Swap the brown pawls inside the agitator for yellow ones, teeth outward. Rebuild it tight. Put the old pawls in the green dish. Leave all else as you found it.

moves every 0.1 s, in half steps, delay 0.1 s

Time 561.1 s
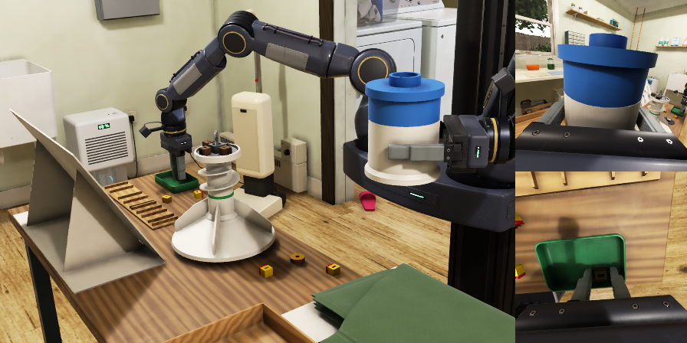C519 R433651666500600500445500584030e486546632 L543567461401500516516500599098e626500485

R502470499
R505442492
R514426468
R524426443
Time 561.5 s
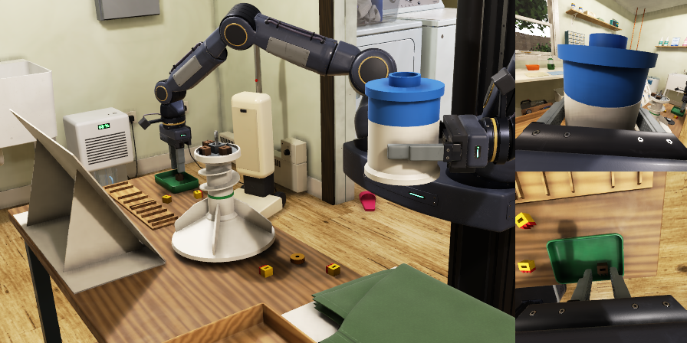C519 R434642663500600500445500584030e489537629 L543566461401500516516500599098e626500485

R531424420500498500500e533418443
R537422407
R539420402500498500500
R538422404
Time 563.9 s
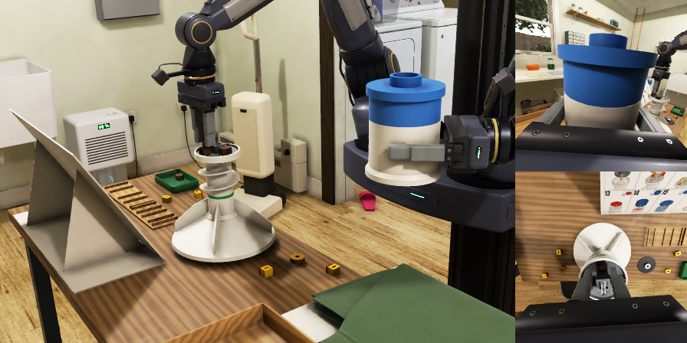C519 R466595555500600500438500579030e530500584 L543567461401500516516500599098e626500485

R500518504
hold
hold
hold
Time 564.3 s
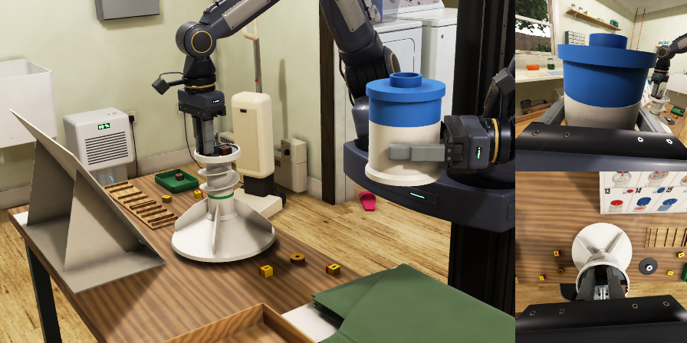C519 R466597555500600500438500579019e529501583 L543567460401500516516500599098e626500485

R501498502
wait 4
R502500503
hold
hold
hold
R499474503
R499448503
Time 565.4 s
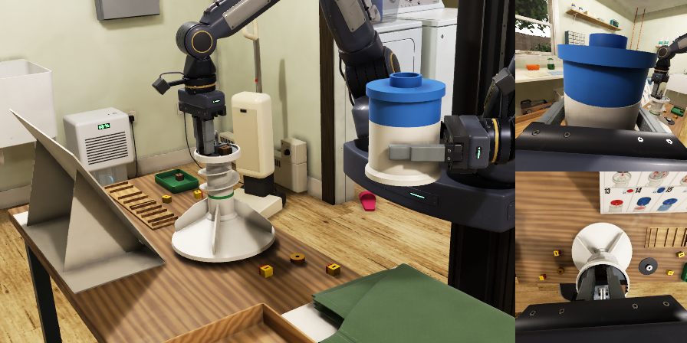C519 R466596555500600500438500579019e530500584 L543567460401500516516500599098e626500485

R502432503
R501436509
R493454530
R487478559500502500500
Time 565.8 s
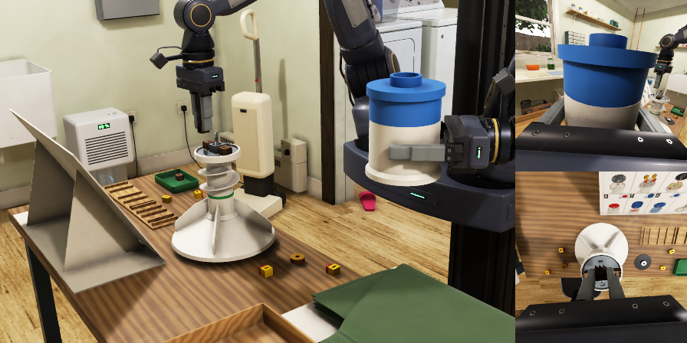C519 R466583558500600500438500579019e532497589 L544567460401500516516500599098e626500484

R481496591e495488538
R475504616500504500500e492490545
R470512624e486496546
R469518622500504500500e480502540
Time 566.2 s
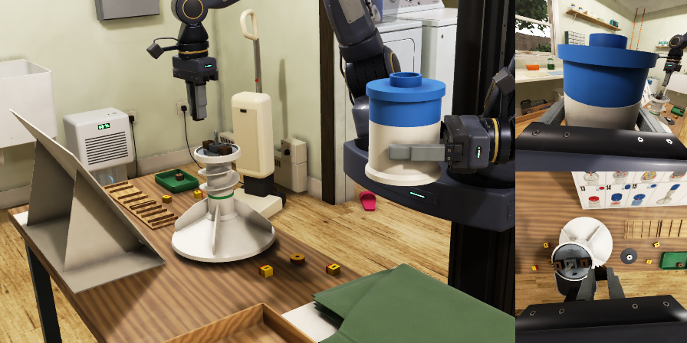C519 R460584580500600500440500580019e531495599 L543567461401500516516500599098e626500484

R467532616
R463546609
R460560604501502502500
R457566599501504502500
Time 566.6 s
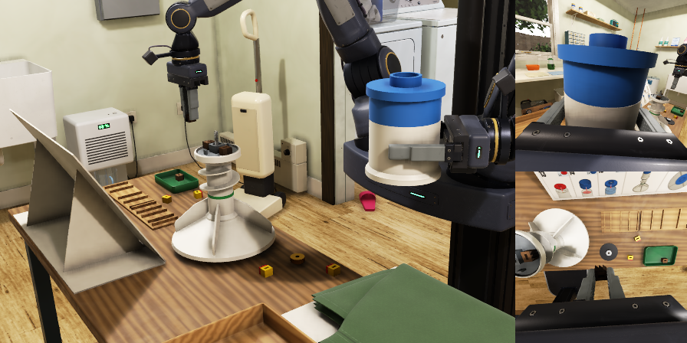C519 R452594604500600500441500581019e522499604 L543567461401500516516500599098e626500484

R457570599
R455572600
R457570599498502501500e432556523
R459570598498504501500
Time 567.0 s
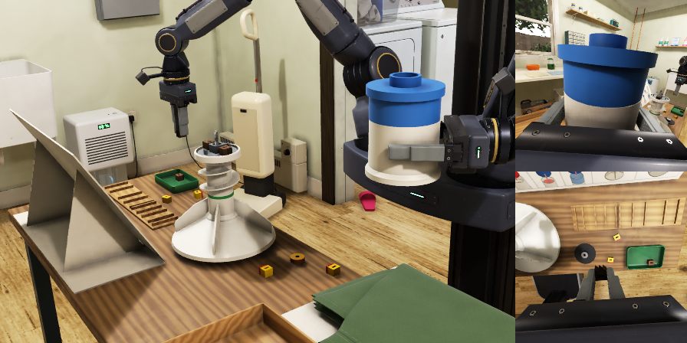C519 R443609625501600500443501582019e507509609 L543567461401500516516500599098e626500484

R459570598
R457570599501502502500
R456570597501502502500
R457568594501502502500
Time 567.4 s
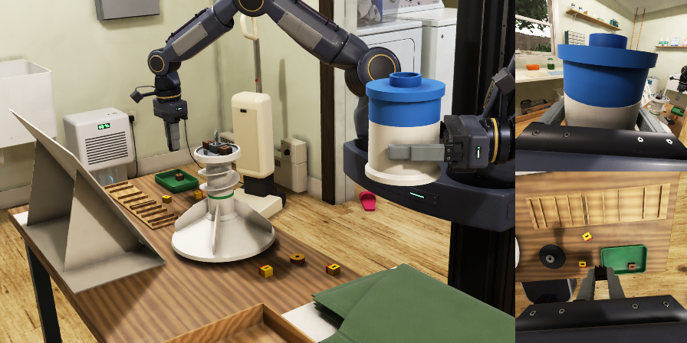C519 R433624645501600500444501583019e494525618 L543567461401500516516500599098e626500484

R461568589501502502500
R466566575
R479564546
R493558519501502502500
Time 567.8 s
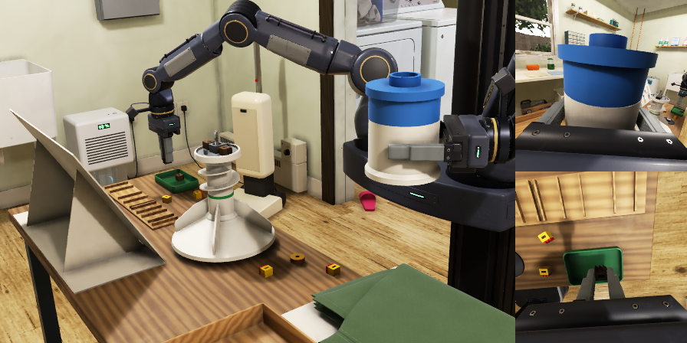C519 R426639661501600500445501584019e486543629 L543566461401500516516500599098e626500484

R498534501
hold
hold
hold
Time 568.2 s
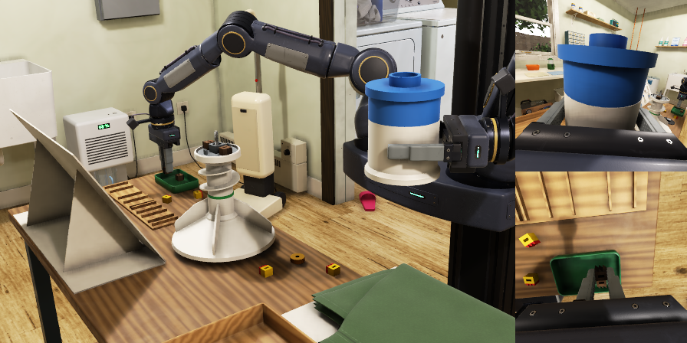C519 R426644662500600500446500584019e485546629 L543567461401500516516500599098e626500484

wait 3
R503496498
hold
R502498499
hold
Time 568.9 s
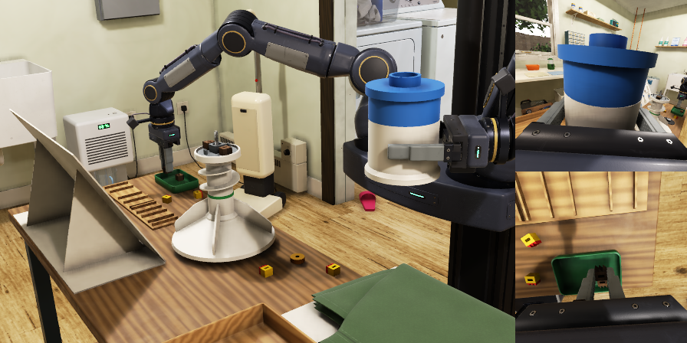C519 R426644661500600500446500584019e486545629 L543567461401500516516500599098e626500484

hold
R503510501
R503520501
R502524499
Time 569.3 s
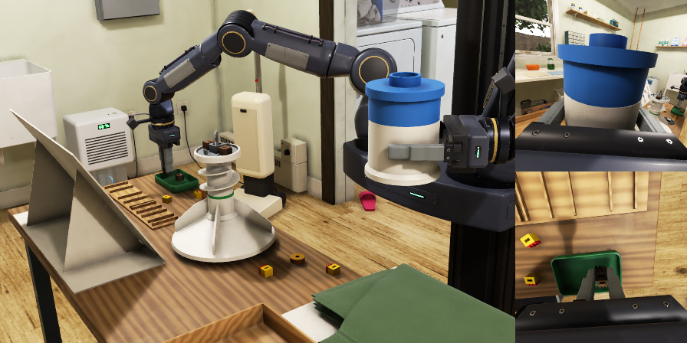C519 R426646661500600500446500584019e485547629 L543567461401500516516500599098e626500484

R502520499
R503520501
R501518502498500501511
hold
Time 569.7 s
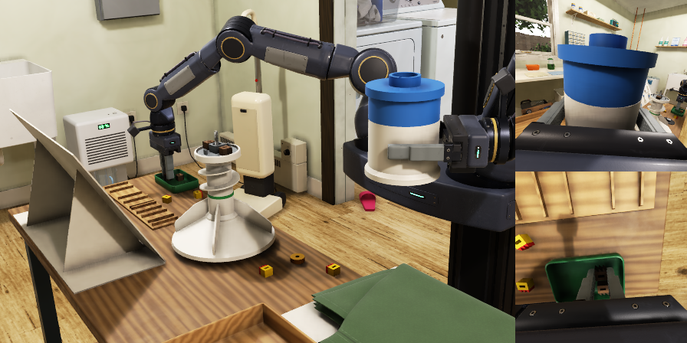C519 R426650661500600500446500584019e484550630 L543567461401500516516500599098e626500484

hold
R502498499
hold
hold
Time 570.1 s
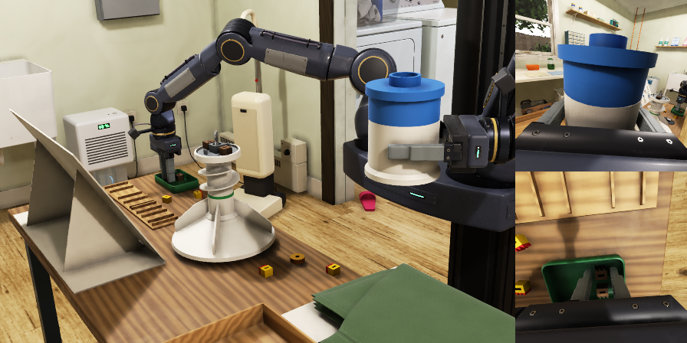C519 R426651661500600499446500584030e484551630 L543567461401500516516500599098e626500484

hold
hold
R502472499e503484486
R503444493
R514430473500510500500
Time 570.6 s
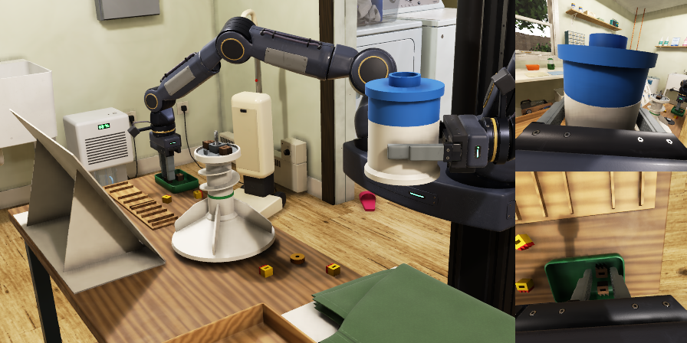C519 R426646661500600499446500584030e485547628 L543566461401500516516500599098e626500484

R527432448502520499500
R535430427502526499500
R540428412500532500500
R544428407500536500500
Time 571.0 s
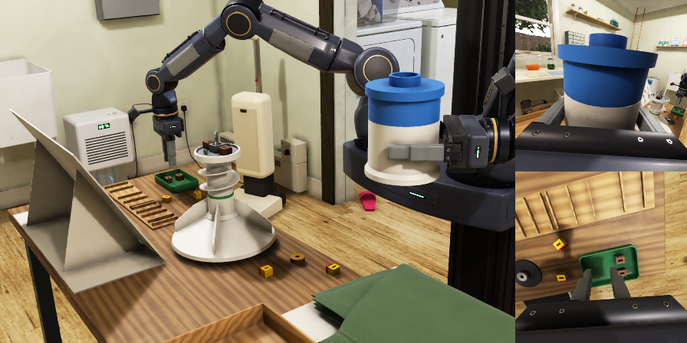C519 R433631646500600500462500593030e491529617 L543567461401500516516500599098e626500484

R544428407500536500500
R544428407499534498500
R544430407499534498500e557442440
R544430410499534498500e560448440
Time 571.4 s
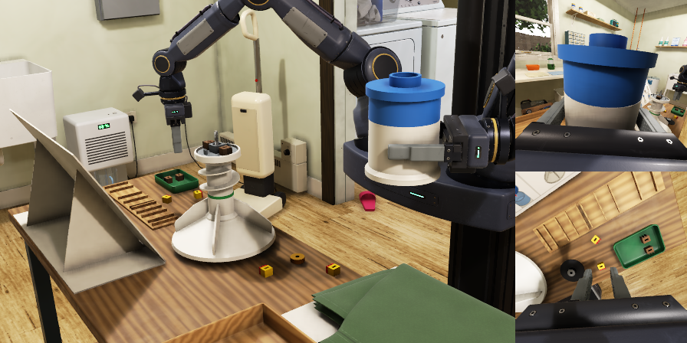C519 R442616626499600500487500599030e503513604 L543567461401500516516500599098e626500484

R544430407499534498500
R543428406500536500500
R543430409502534499500
R543432406499534498500
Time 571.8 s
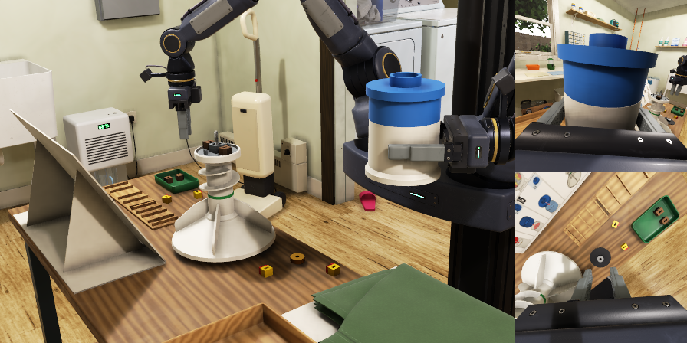C519 R451601606499600500513500599030e518503594 L543567461401500516516500599098e626500484

R544436407499536498500
R543448406499544498500e559484450
R544460396500554500500
R543476394500564500500
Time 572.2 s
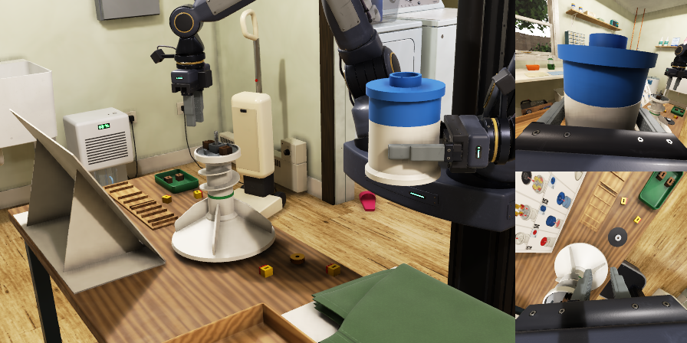C519 R460590585499600500545500589030e532499584 L543567461401500516516500599098e626500484

R542488400500566500500
R533500416499556498500
R522510444499540498500
R511526472499522498500
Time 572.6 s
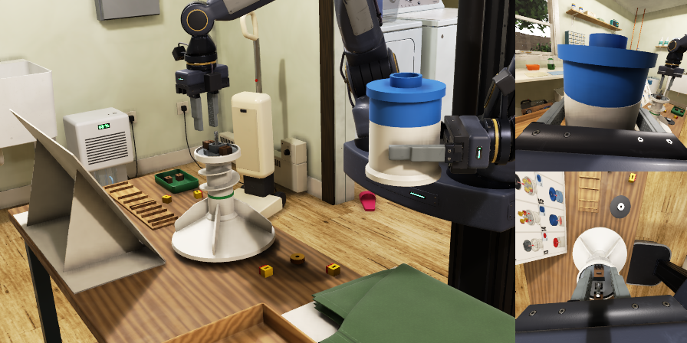C519 R467589567500600501577500564030e540501572 L543567460401500516516500599098e626500484

R505536492
R501536502
R499530503498500501470
R499516503e497508490
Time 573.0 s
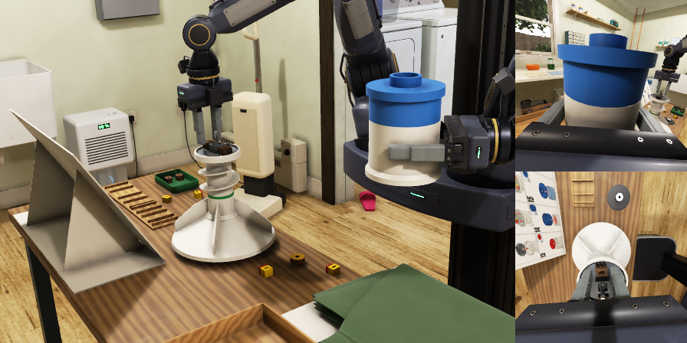C519 R468597565500600500579500562030e538504570 L543567460401500516516500599098e626500484

R502504503
hold
hold
hold
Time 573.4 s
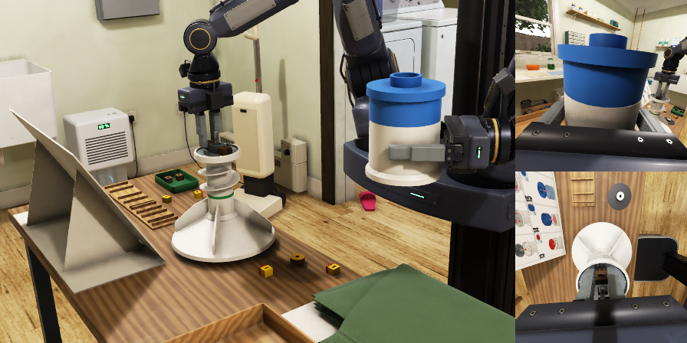C519 R468597565500600500579500562020e538504569 L543567460401500516516500599098e626500484

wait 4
R500500504
hold
hold
hold
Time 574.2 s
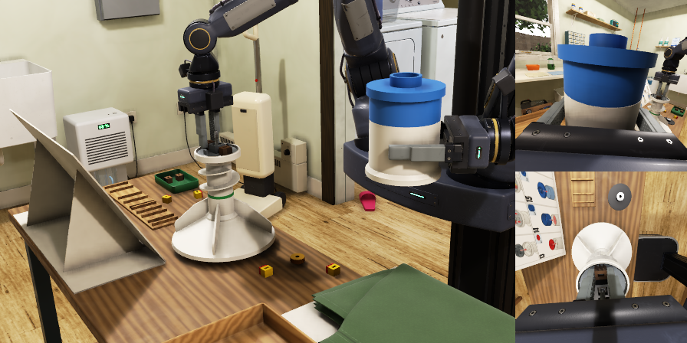C519 R468597566500600500579500562019e538504569 L543567460401500516516500599098e626500484

R499476503
R500452504500498500500
R499452517500490500500
R492466537500480500500
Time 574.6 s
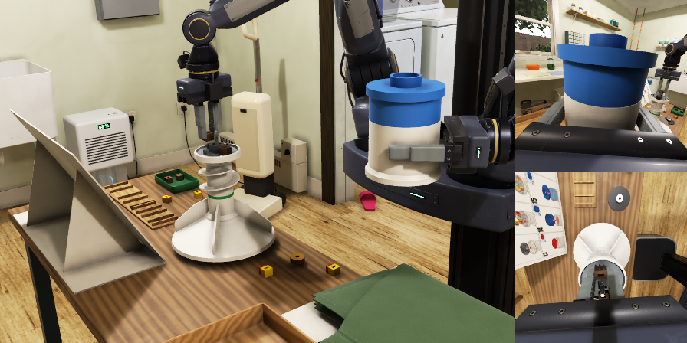C519 R467590567500600500577500564019e540502572 L543567460401500516516500599098e626500484

R484486570500460500500
R479502600500440500500
R472516615500432500500
R471526614500434500500e451496562
